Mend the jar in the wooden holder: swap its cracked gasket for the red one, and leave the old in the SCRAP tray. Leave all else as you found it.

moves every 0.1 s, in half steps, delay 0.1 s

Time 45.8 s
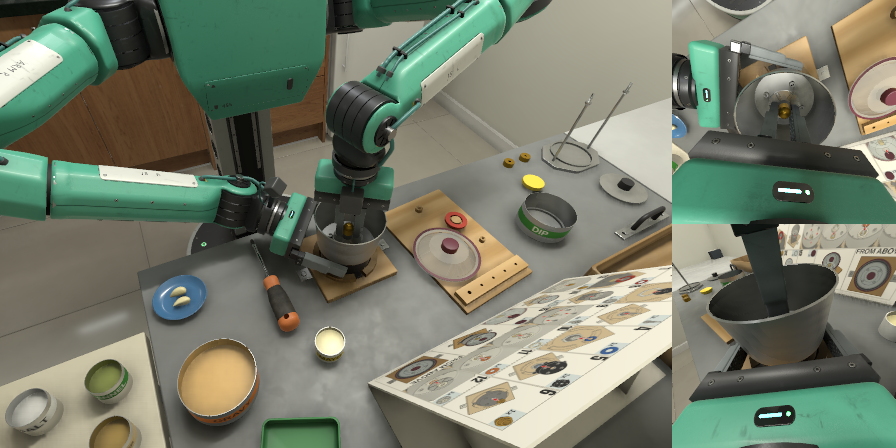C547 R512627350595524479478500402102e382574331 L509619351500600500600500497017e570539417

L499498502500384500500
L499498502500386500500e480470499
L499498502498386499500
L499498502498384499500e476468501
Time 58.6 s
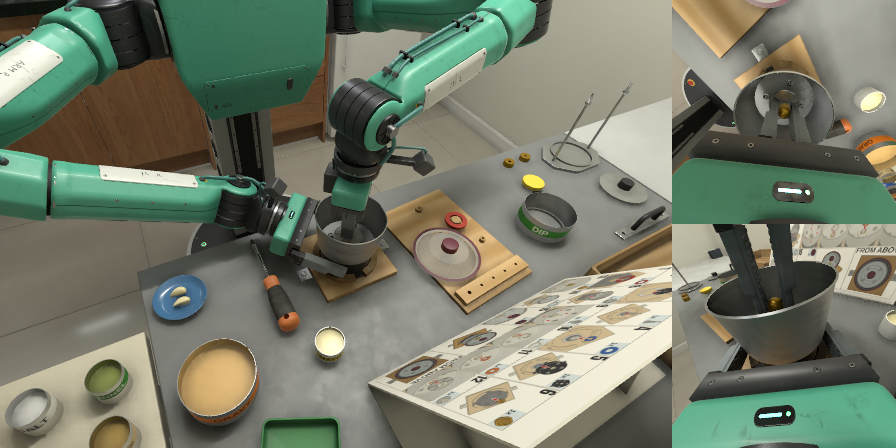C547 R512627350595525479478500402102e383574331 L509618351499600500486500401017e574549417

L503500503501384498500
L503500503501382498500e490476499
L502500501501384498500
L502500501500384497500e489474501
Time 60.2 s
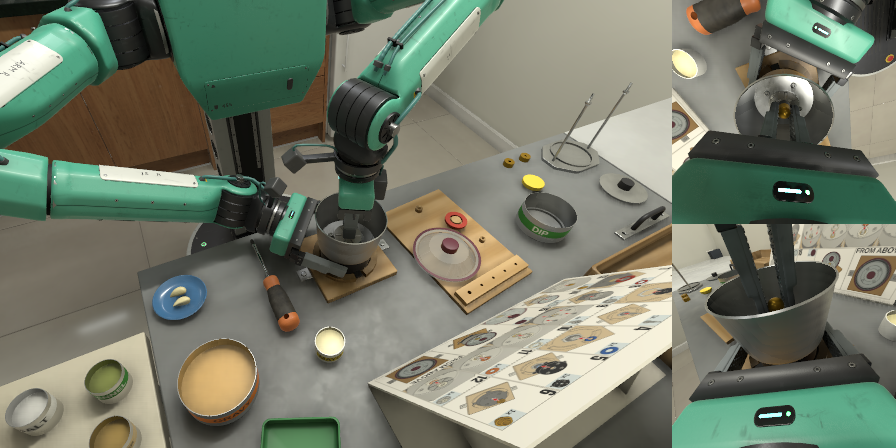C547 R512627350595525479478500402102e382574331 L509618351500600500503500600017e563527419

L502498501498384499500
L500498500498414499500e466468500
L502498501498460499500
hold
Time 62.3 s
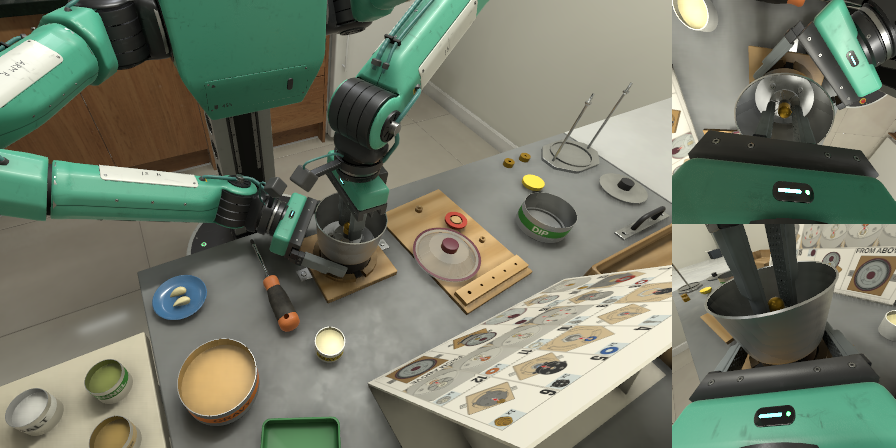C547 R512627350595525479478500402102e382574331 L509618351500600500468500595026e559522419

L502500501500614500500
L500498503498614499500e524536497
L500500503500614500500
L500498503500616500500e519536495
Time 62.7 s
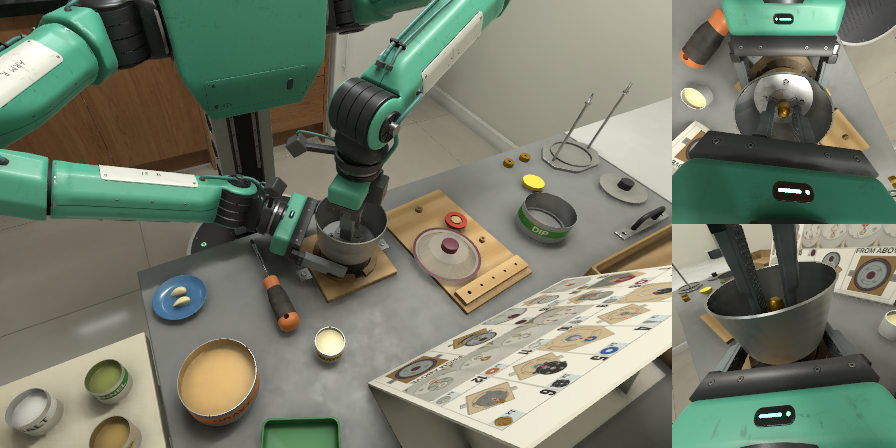C547 R512627350595525479478500402102e382574331 L509618352500600500549500587026e565529419

L502500501500614500500
L500500503500614500500e514530496
L502500501500614500500
L500498500500614500500e511528496
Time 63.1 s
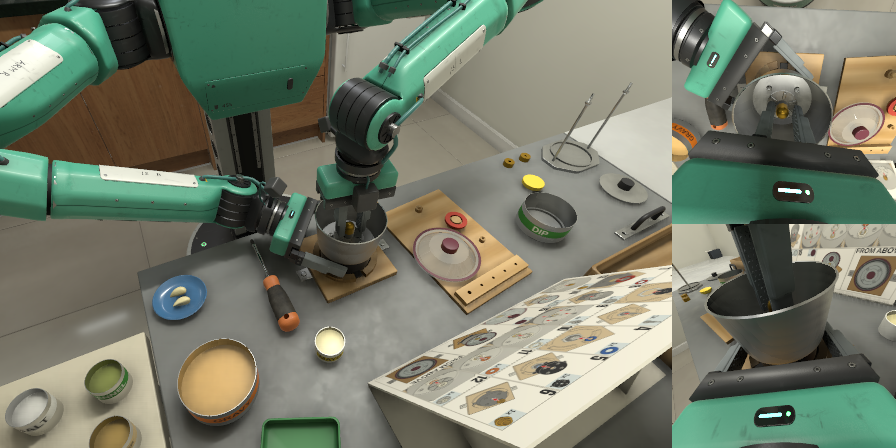C547 R512627350595525479478500402102e382574331 L510618352500600500598500522026e570536418

L502498501500612500500
L500498503500614500500e508524496
L500500503500616500500
L499498502498616499500e508526496
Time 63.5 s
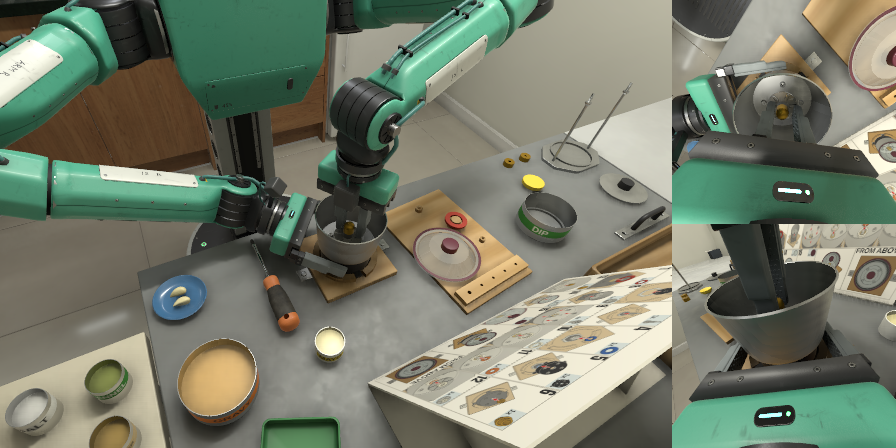C547 R512627350595525479478500402102e382574331 L510618352500600500582501443026e572542418

L502500501500614500500e507522498
L502500501500614500500
L502498501500614500500e505522497
L500500503500614500500
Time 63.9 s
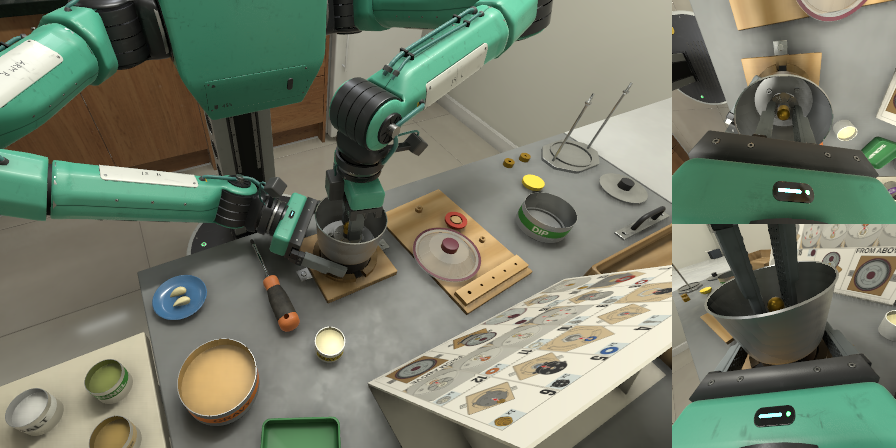C547 R512627350595525479478500402102e382574331 L510618351500600500512500401026e574547418

L499498502500614500500e504518498
L499500502500616500500
L502498501500614500500e504518498
L502500501500614500500
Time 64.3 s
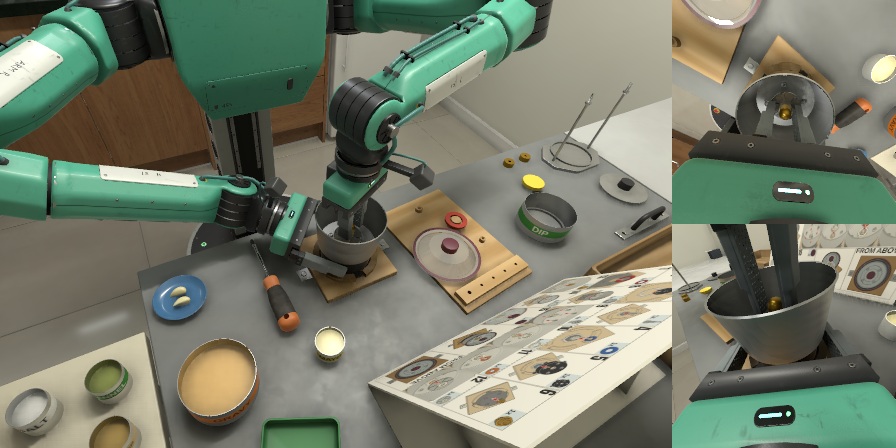C547 R512627350595524479478500402102e382574331 L510618352500600501434501425026e575551417

L500498503499614502500e503518497
L500500503500604500500
L502498501500564500500
L502500501500524500500
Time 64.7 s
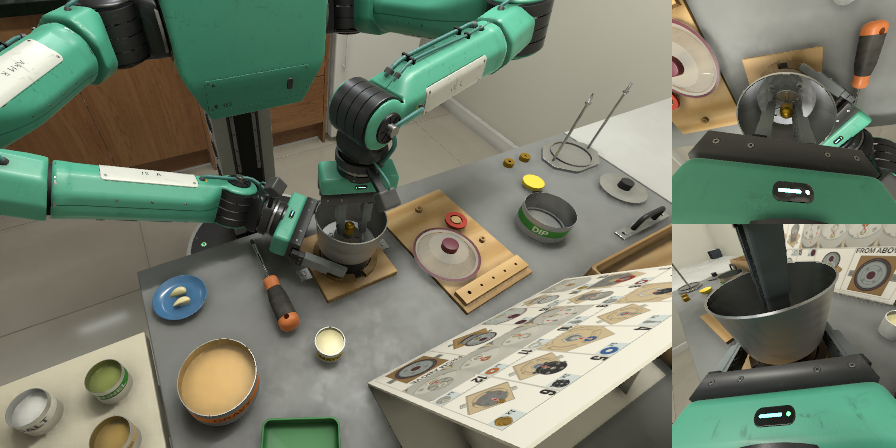C547 R512627350595525479478500402102e382574331 L510618352500600501400500491026e576554417

hold
hold
L499498502500498500474
hold
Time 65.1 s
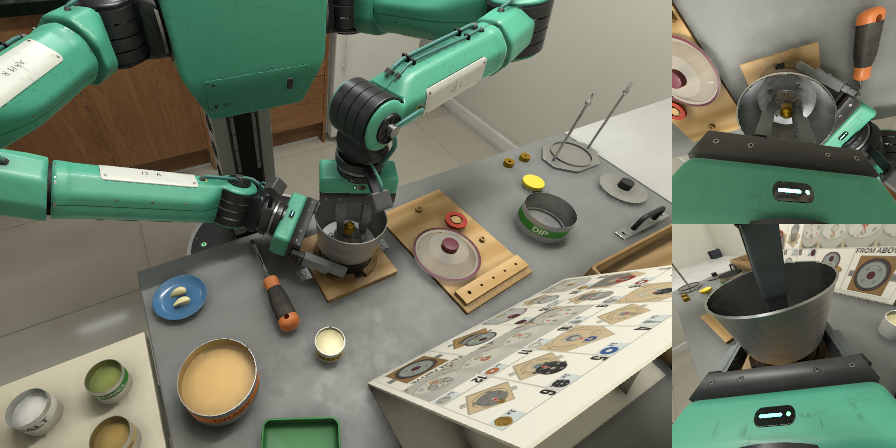C547 R512627350595525479478500402102e382574331 L510618352500600500400500495026e576555417

hold
hold
L504500501498490499500
L504500501498450499500e497490500
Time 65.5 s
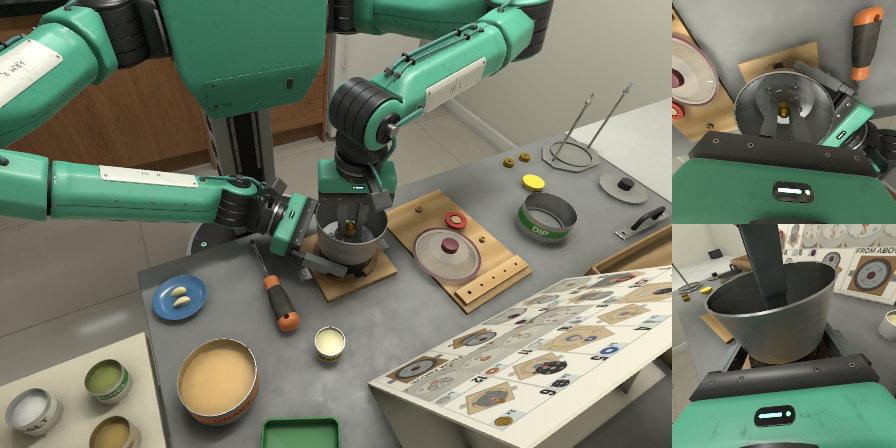C547 R512627350595524479478500402102e383574331 L509618352499600500400499495017e576555417

L504498501500408497500
L504498501501386498500e493480499
L504498501501382498500
L506498502500382497500e493480499
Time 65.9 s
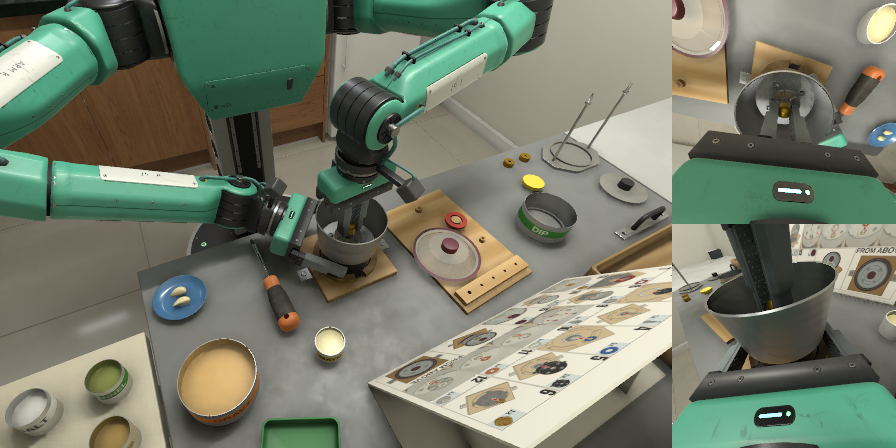C547 R512627350595524479478500402102e382574331 L509618352498600500423499436017e576553417

L506500502501382496500
L506500502503384497500e491480498
L503500503501384498500
L503500503501384498500e490476499
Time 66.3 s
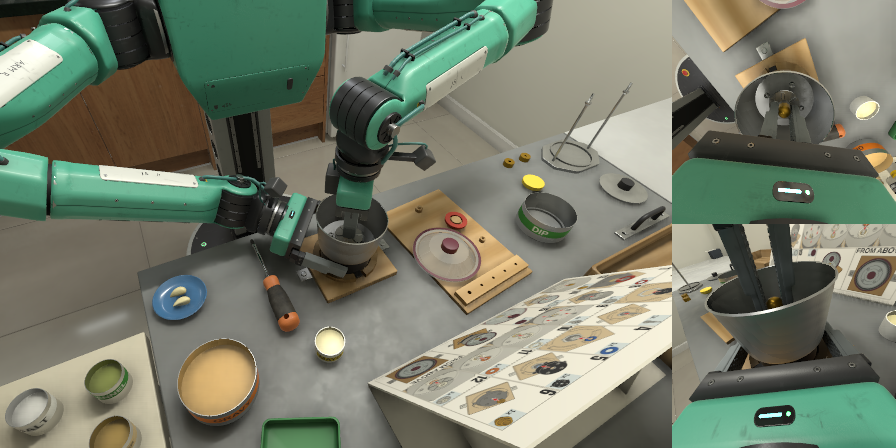C547 R512627350595525479478500402102e383574331 L509618351499600500496500400017e575549418

L503500503501382498500
L503498503501382498500
L503498503498382499500e492478501
L503498503498382499500
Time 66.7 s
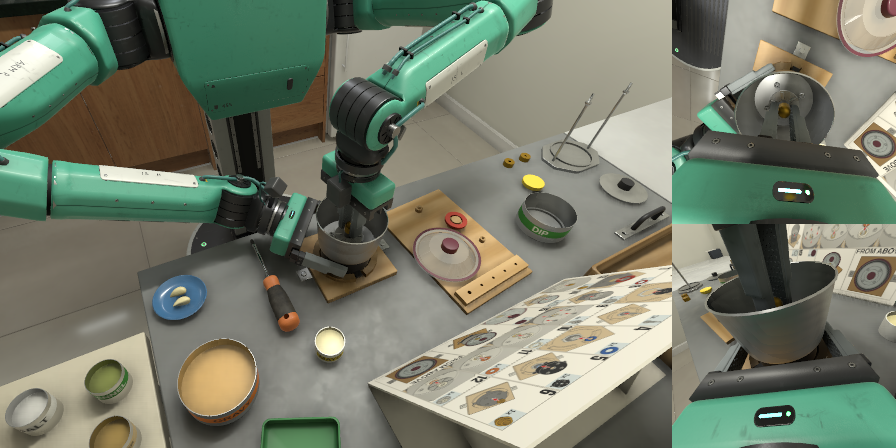C547 R512627350595524479478499402102e383574331 L509618352499600501572501430017e573545418

L503498503500382497500e487474500
L504498501500384497500e484470500
L504498501500382497500
L504498501500382497500e482468500
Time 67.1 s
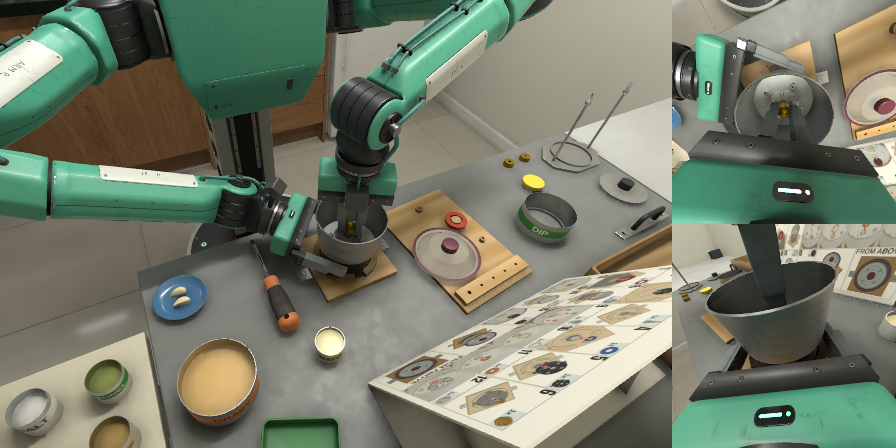C547 R512627350595524479478499402102e383574331 L509618352499600500600501507017e571539418

L503498503500384497500
L503498503500382497500e477466499
L503498503501384498500
L503498503501382498500e473466498
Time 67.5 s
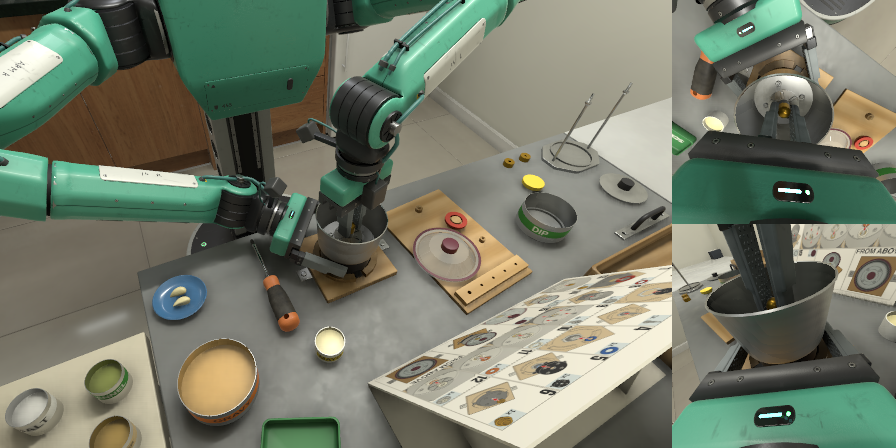C547 R512627350595524479478500402102e382574331 L509618351499600499561501579017e568533419

L503498503501384498500
L503498503501384498500e470464498
L503498503501382498500
L502498501501384498500e464462499
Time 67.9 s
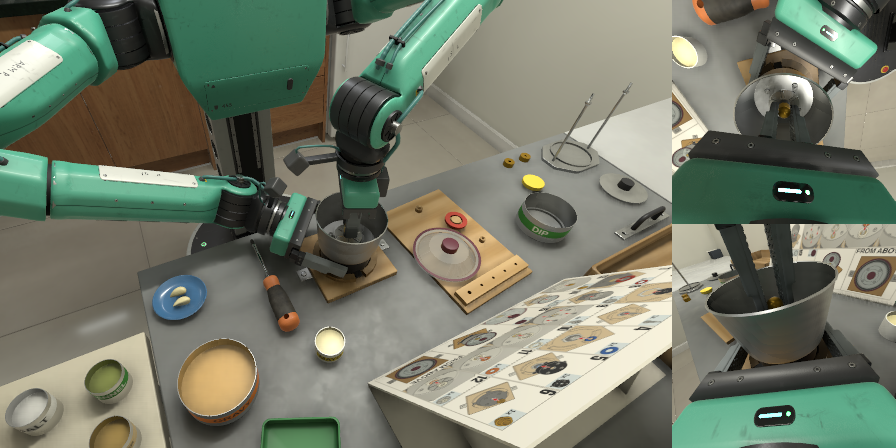C547 R512627350595524479478500402102e382574331 L509618352499600500493500600017e563526419

L502498501500394500500
L502498501498434499500e474476499
hold
hold
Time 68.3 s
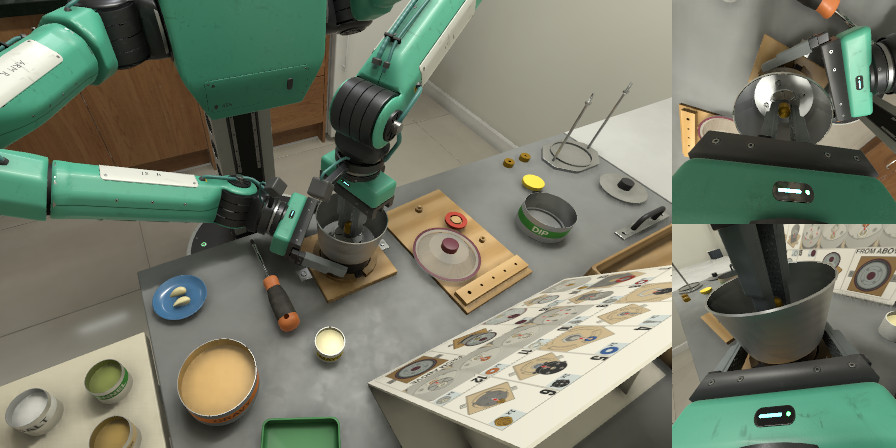C547 R512627350595524479478500402102e383574331 L509618352499600501430499571017e557519420

L503498500
L503492500
L503488500
L502480501
L502476501
L502476501
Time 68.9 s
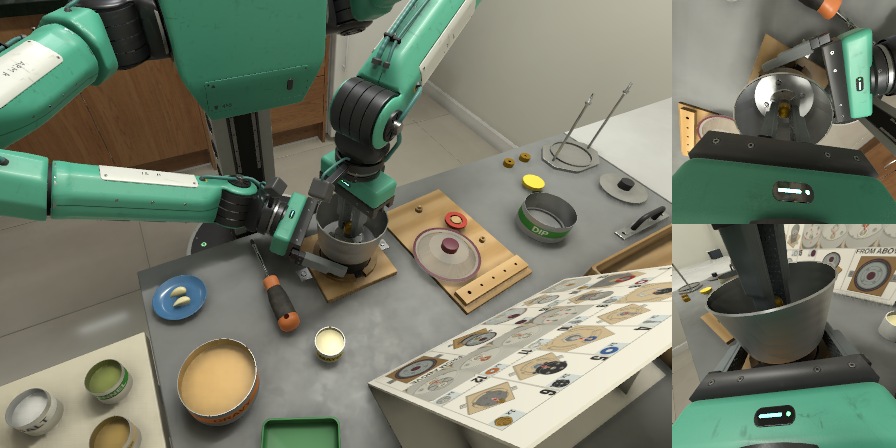C547 R512627350595524479478500402102e383574331 L510618352500600501430499571017e557519420

R500500500500504500460
R500498503500502500460
R500498503500500500490
R500498503500500500490
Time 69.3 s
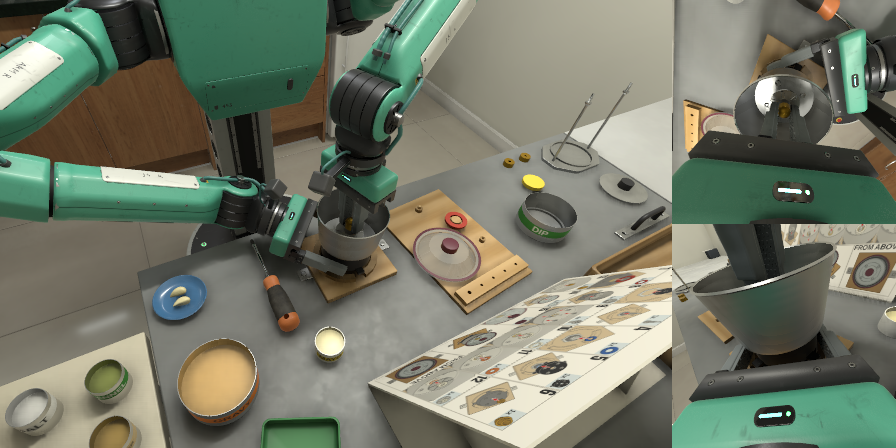C547 R512628350594525477477500403088e383574331 L510615352500600500430500571017e557517421

R500498503500500500490 L500498503
hold
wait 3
R500496503500500500522
hold
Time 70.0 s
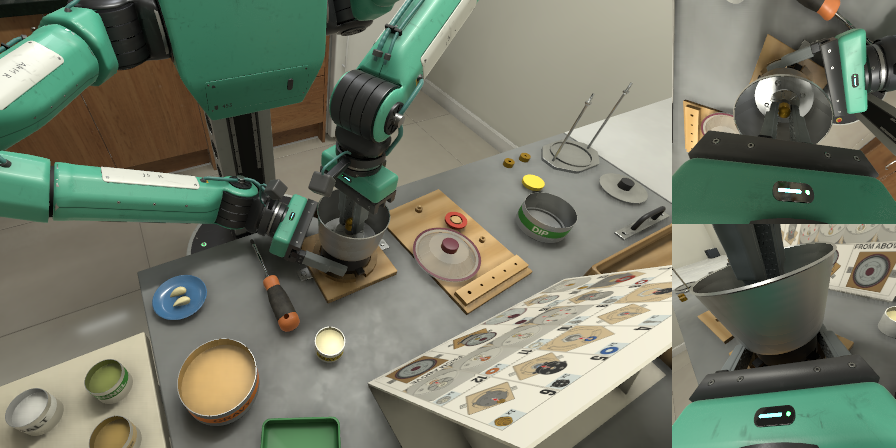C547 R512628350594525478477500403088e383574331 L510615352500600500430500571017e557518421

hold
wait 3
L499496504
L498498506
L499500504
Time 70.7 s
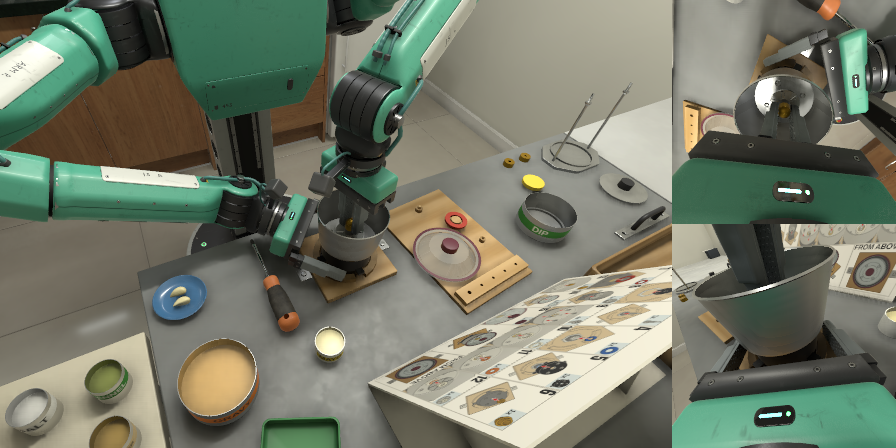C547 R512628350594525478477500403110e383574331 L510616352500600500430500571017e557518421

L500500503
L500502503
L500504503
hold
